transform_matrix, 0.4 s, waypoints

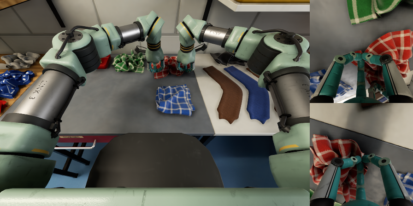R 658 -174 808, 26 -19 -95, -93 22 -29, 0, tips 0 -8 143, 9 4 143, -6 0 141. L 650 -6 810, 20 -5 -98, 96 20 19, 0, tips 0 9 143, 5 -2 142, -5 -4 141. Base. Head 0 52. Camera 102 -1 1207, 62 0 -79, 0 -100 0
right matrix: -0.262 -0.931 0.256 0.658 -0.958 0.219 -0.187 -0.174 0.118 -0.294 -0.949 0.808; gripper: 0.000; thumb: 0.000 -0.008 0.143; index: 0.009 0.004 0.143; middle: -0.006 0.000 0.141
left matrix: -0.184 0.962 0.200 0.650 0.979 0.198 -0.053 -0.006 -0.091 0.186 -0.978 0.810; gripper: 0.000; thumb: 0.000 0.009 0.143; index: 0.005 -0.002 0.142; middle: -0.005 -0.004 0.141
base: 0.000 0.000 0.000
head: -0.001 0.899

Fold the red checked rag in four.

right matrix: -0.283 -0.875 0.392 0.648 -0.944 0.181 -0.276 -0.160 0.170 -0.448 -0.877 0.822; gripper: 0.018; thumb: 0.000 0.011 0.130; index: -0.018 -0.011 0.122; middle: 0.017 -0.010 0.122
left matrix: -0.175 0.942 0.287 0.644 0.976 0.203 -0.072 0.001 -0.126 0.268 -0.955 0.827; gripper: 0.018; thumb: 0.000 -0.010 0.131; index: -0.018 0.010 0.122; middle: 0.018 0.011 0.122
base: 0.000 0.001 0.000
